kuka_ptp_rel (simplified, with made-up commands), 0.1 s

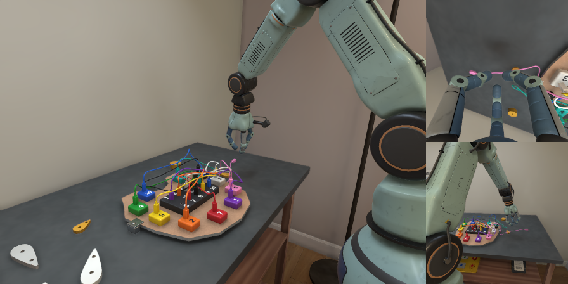R joints 22 20 106 -13 34 -80, 440 -237 874, 10 -25 -96, 36 91 -20, 22, tips 0 -19 147, 17 10 147, -17 10 146. Torso joints 189. Base. Camera 34 569 1143, 53 -80 -27, -83 -56 3

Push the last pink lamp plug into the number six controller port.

PTP_REL {A1 -0.96, A2 2.05, A3 -2.04, A4 -5.37, A5 1.07, A6 2.47}
GRIP(22.6)
